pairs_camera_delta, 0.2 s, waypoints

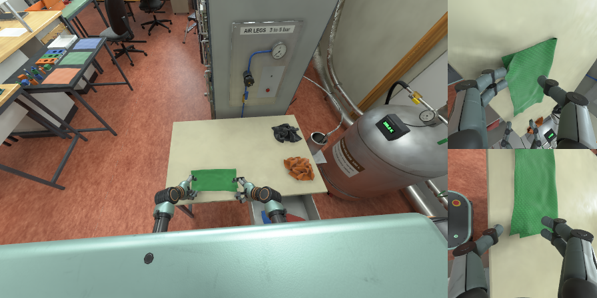R 67 214 827, -52 8 85, -6 -100 5, 63, tips 0 -41 146, 12 39 146, -12 39 146. L -159 201 833, 28 4 96, 8 -100 1, 50, tips 0 34 145, 12 -34 146, -12 -33 147. Base. Head -4 58. Camera 1640, 0 -53 -85

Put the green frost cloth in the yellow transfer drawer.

R: position x=+6 y=-10 z=-19 rotation rx=-1.3 ry=+0.7 rz=-2.9 grip=-1 thumb thumb_x=+0 thumb_y=+0 thumb_z=+0 index index_x=+0 index_y=+0 index_z=+0 middle middle_x=+0 middle_y=+0 middle_z=+0 | L: position x=-2 y=+10 z=-18 rotation rx=+0.8 ry=+0.2 rz=+1.7 grip=+1 thumb thumb_x=+0 thumb_y=+0 thumb_z=+0 index index_x=+0 index_y=+0 index_z=+0 middle middle_x=+0 middle_y=+0 middle_z=+0 | base forward=+0 left=+0 turn_left=+0.0
